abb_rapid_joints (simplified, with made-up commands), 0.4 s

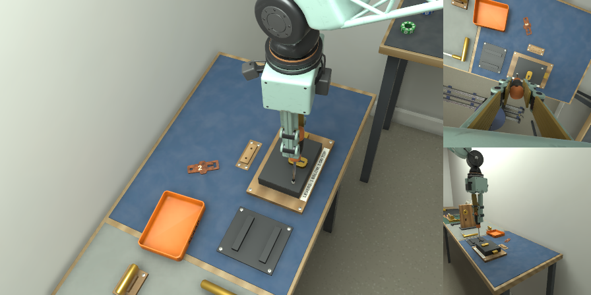R joints 10 41 83 0 56 160, 890 -159 217, 0 0 -100, 17 -99 0, 32. Torso joints 146. Camera 683 346 990, 35 -46 -82, -88 -45 -13
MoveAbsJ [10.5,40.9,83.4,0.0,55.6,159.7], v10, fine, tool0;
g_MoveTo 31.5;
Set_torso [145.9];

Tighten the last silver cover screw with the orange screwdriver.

MoveAbsJ [10.5,40.8,83.3,0.1,55.7,123.5], v10, fine, tool0;
g_MoveTo 0.1;
